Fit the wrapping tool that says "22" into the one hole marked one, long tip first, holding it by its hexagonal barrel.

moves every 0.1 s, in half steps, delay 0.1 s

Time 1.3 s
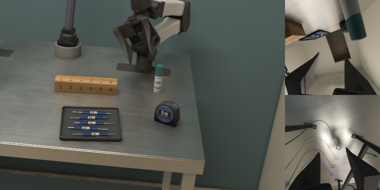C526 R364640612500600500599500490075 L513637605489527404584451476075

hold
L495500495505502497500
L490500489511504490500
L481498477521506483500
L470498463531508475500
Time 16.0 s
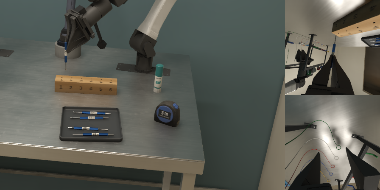C526 R364640612500600500599500490075 L453638609431551449561502421007

L490514481499500502500
L493510488
L494506492
hold
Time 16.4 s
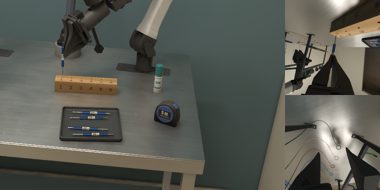C526 R364640612500600500599500490075 L451640607431551449561503421007

hold
hold
L501504496
L503510497
L503510497
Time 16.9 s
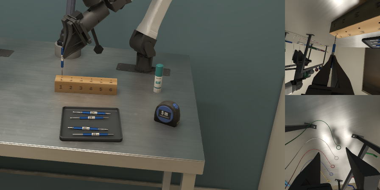C526 R364640612500600500599500490075 L452641606431551448561503421007

L501508498
L499506498
L498508499
L501508502
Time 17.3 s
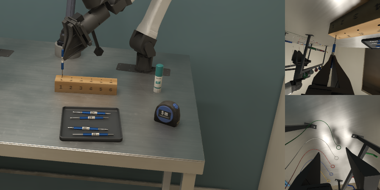C526 R364640612500600500599500490075 L452642606431550448561503421007

L505506503
L501506502
L498506499
L499504498
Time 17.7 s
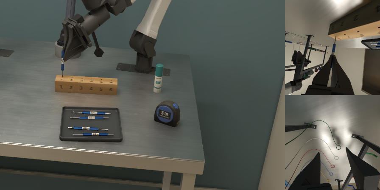C526 R364640612500600500599500490075 L452643606431550449561503421007

L499502498
hold
hold
L501502498
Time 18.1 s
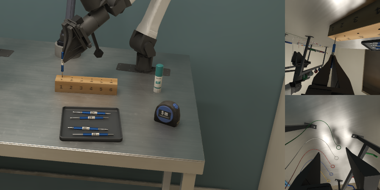C526 R364640612500600500599500490075 L452644606431551449561503421007

L501508498
L500514500
L500516500
L500518500
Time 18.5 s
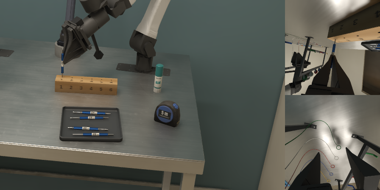C526 R364640612500600500599500490075 L452646606431551449561503421007

L500518500
L500516500500498500500
L500510500
L501506498
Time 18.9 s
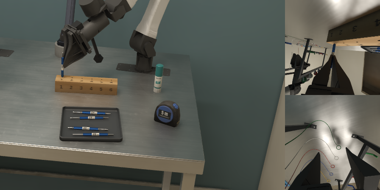C526 R364640612500600500599500490075 L452649606431551448562503421007

L500504500499500498500
hold
hold
L500500500500500500515
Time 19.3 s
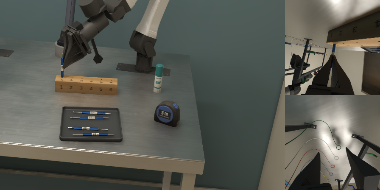C526 R364640612500600500599500490075 L451649606431551448561503421007

L502500501500500500538
L507498506501500498500
L513494512503500497540
L524482519506500491530
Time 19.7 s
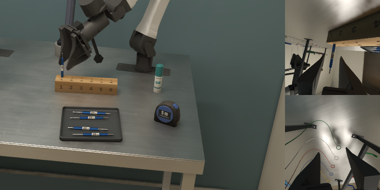C526 R364640612500600500599500490075 L452648607432552448562503421066

L533470525510500486500
L538458530515500481500
L538454530518500480500
L534450528518500478500
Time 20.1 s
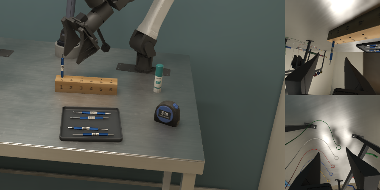C526 R364640612500600500599500490075 L459641612438563453562503421075

L529452524516500479500
L522462520513498483500
L515474514511498488500
hold
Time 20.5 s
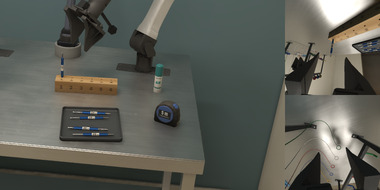C526 R364640612500600500599500490075 L463634615446573459562503422075

hold
hold
hold
hold
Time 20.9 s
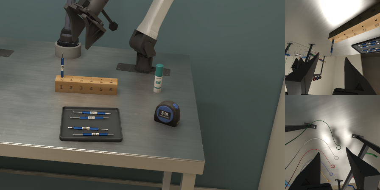C526 R364640612500600500599500490075 L463633616446574460562503422075

hold
hold
hold
hold
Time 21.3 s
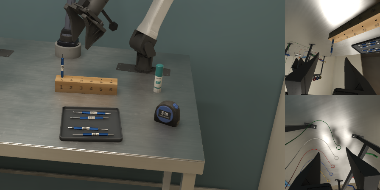C526 R364640612500600500599500490075 L463633616446574460562503422075

hold
hold
hold
hold
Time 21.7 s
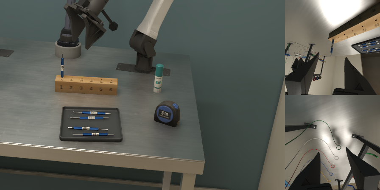C526 R364640612500600500599500490075 L463633616446574460562503422075

done
